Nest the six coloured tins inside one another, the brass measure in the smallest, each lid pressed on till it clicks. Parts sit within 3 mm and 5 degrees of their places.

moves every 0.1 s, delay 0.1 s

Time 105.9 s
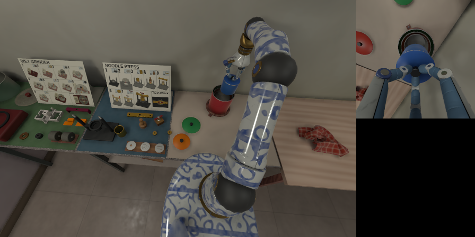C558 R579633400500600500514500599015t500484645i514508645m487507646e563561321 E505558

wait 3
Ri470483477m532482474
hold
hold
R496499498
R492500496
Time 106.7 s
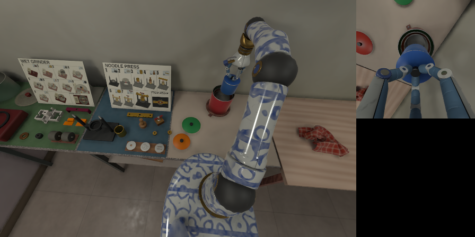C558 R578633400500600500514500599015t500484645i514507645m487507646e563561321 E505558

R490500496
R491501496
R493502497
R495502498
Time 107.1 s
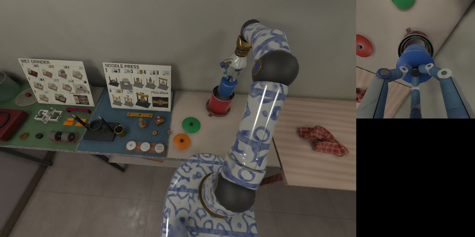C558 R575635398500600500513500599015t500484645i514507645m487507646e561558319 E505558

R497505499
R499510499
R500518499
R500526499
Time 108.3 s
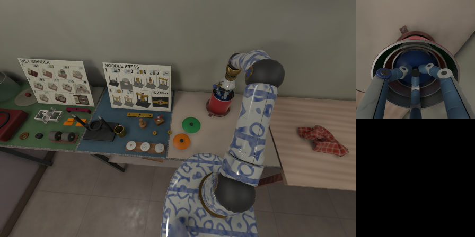C558 R573670398499600500513500599015t500484645i514507645m487507646e563569327 E505558

hold
hold
hold
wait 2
R499497500
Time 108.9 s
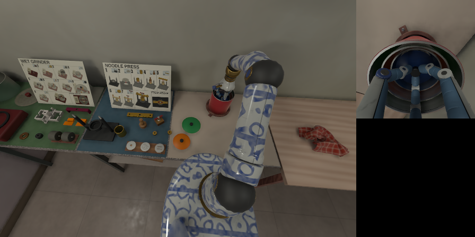C558 R573671398500600500513500599015t500484645i514507645m488507646e563570327 E505558

R498497500
R498498500
hold
R499499500
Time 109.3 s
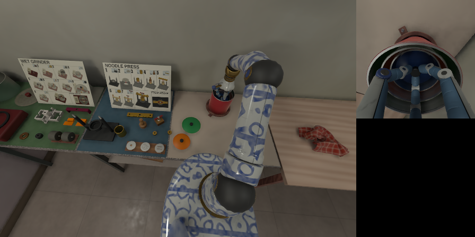C558 R573671398499600500513500599015t500484645i514507645m488507646e563570327 E505558

hold
R500498499
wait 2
R500499500t500517492i478487486m524487484
Rt500505498i493496497m508496496
Rt500499500i500501500m499500500
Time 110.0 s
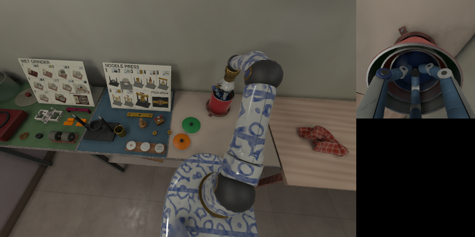C558 R573671398500600500513500599016t500483646i515507646m487507646e563570327 E505558

Ri501501500m499501500
Rt500499499i501501499m499501499
Rt500498499i501501499m499501499
Rt500498499i502501499m498501499
Rt500498500
Rt500499501i502501501m497502501
Ri502501501m497502501
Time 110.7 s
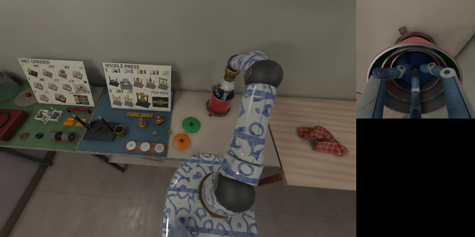C558 R573671398499600500513500599025t500479646i518510646m483510646e563570328 E505558

Rt500499501i502502501m497502501
R500498500
R500496500
R500492500t500499500
R500486500
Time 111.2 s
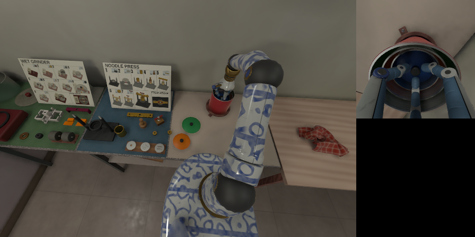C558 R573670398499600500513500599029t500478646i520511646m481511646e563569327 E505558

R502476501
R504470501
R505476501
R505485502
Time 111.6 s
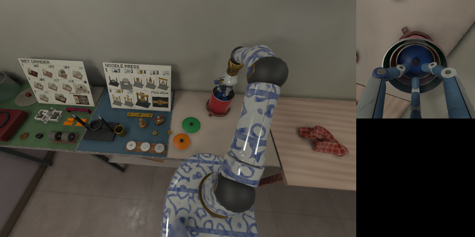C558 R574660399500600501513499599029t500477646i520511646m481511646e562566325 E505558

R503494502
hold
hold
R500500499
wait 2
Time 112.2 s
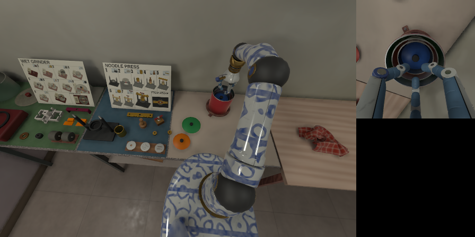C558 R575657399500600500513500599029t500477646i520511646m481511646e563565324 E505558

R500498500t500499500i501501500m499501500
R500492499t500493500i506503500m494504500
R498486495501500499500t500492500i507504500m493504500
R490487481506500498500
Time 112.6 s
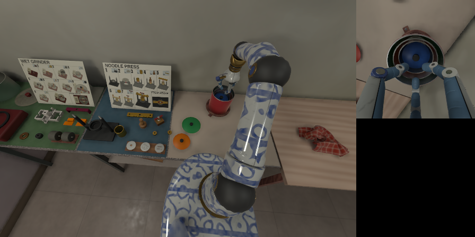C558 R575655398500600500513500599036t500473646i522513646m478513646e562564324 E505558

R482492465512500498500
R478499456515500497500
R475505454516499497500
R472510455516499498500
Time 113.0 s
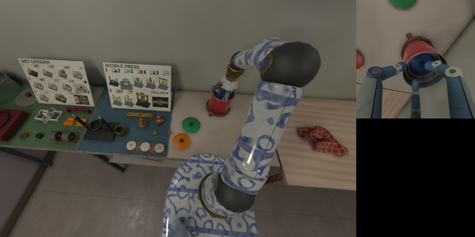C558 R566653384504598520513480597045t500469646i527515646m474515646e557547309 E505558

R470512456515499499500
R469513459511499501500
R468514461507499502500
R467515464499499503500
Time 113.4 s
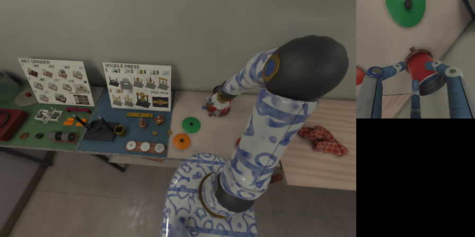C558 R553658365504592540511460591046t500469646i527515646m474515646e548536293 E505558

R466515466492498503500
R465515469486498503500
R463515471483499503500
R461516473483499502500
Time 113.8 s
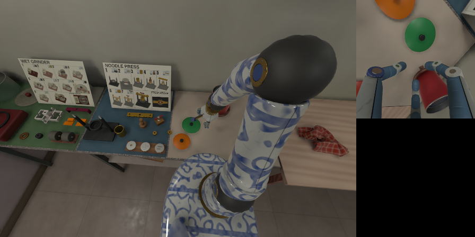C558 R537665350500596527510473596046t500469646i527515646m474515646e542535291 E505558

R460517474484499501500
R459519475487499500500
R459521476490499499500
R461523479493499499500
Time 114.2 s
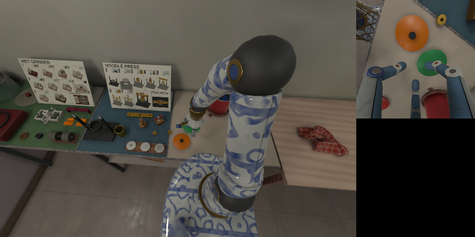C558 R519673338499600507509494599046t500469646i527515646m474515646e534538297 E505558

R466525483495499499500
R479523489
R491518495
R498509498
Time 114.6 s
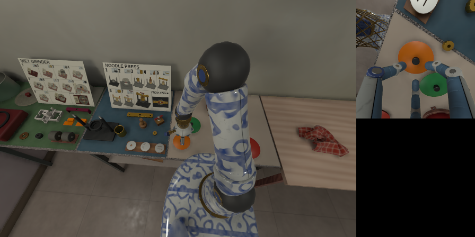C558 R507683331501600500508500600046t500469646i527515646m474515646e523545304 E505558

R500502500
hold
hold
hold
R499506500t500504500i496498500m504498500
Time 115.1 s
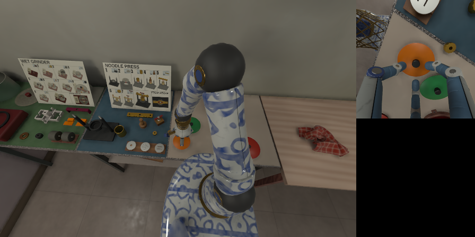C558 R507685331500600500508500600046t500469646i527515646m474515646e521546306 E505558

R499513500
R499516501t500504500m504498500
R499515500t500504500i496498500m504497500
R500512499t500504500i496498500m504497500
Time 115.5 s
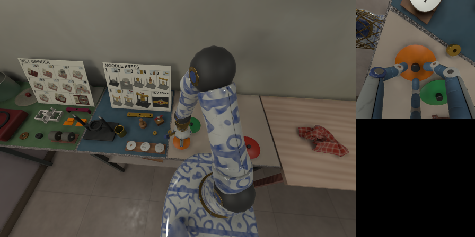C558 R507689331500600500508500600038t500473646i524514646m477514646e519550310 E505558

R500508500t500504500i496498500m504497500
Rt500504500i496498500m504498500
R500501500t500504500i496498500m504498500
Rt500504500i496498500m504498500
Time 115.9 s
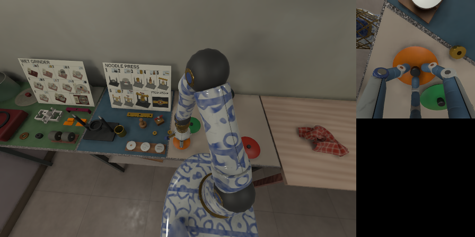C558 R506693331500600500508500600027t500478646i519511646m482510647e517552312 E505558

Rt500504500i496497500m504498500
R500499500t500504500i496497500m504498500
Rt500499500i496497500m504498500
Rt500504498i494497497m506497497
Rt500514493i482490489m518490489
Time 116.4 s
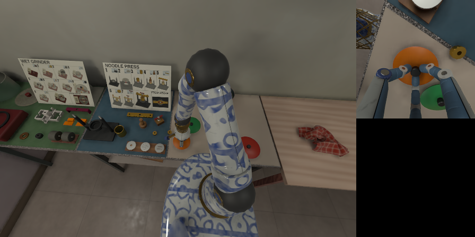C558 R506693331500600500508500600019t500481647i515509647m486508647e517552312 E505558

Rt500524487i472484479m528484479
Rt500526485i470483476m530483476
R500499500
R501492500t500524486i471482477m529483477
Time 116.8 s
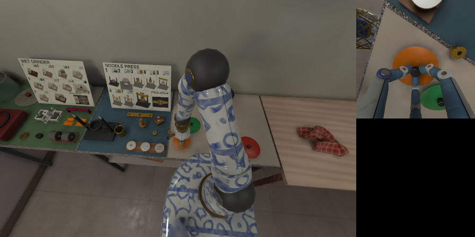C558 R506693331500600500508500600015t500484646i513509646m487507646e517552312 E505558

R503484501
R513475506501501501500
R524468511503501501500
R532468515504500501500
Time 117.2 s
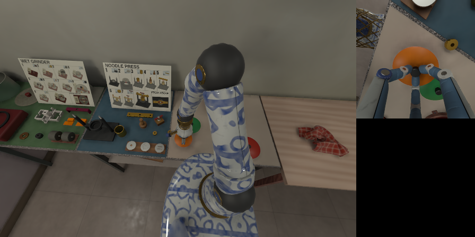C558 R511685333499600502509498600015t500484646i513508646m487507646e522547308 E505558

R535471519506500501500
R537474521508501501500
R538476522510501501500
R538478524513501500500
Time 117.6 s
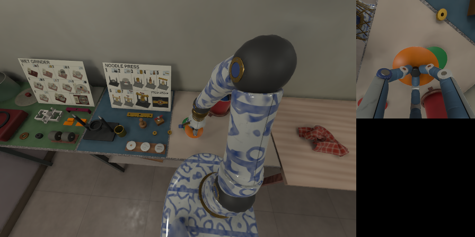C558 R526672342497599513510488599015t500484646i513508646m487507646e536539299 E505558

R537479526515501498500
R536479527515501497500
R535480528515502497500
R534481530511502496500
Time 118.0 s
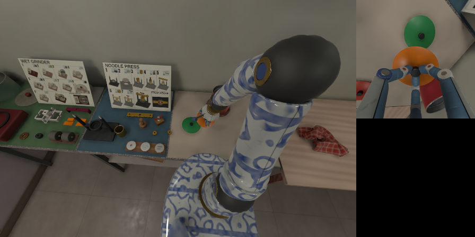C558 R543663354500594534511466593015t500484646i513508646m487507646e543535291 E505558

R533481532505501496500
R532481534499501497500
R532481537494502498500e522508513
R530483538490501500500
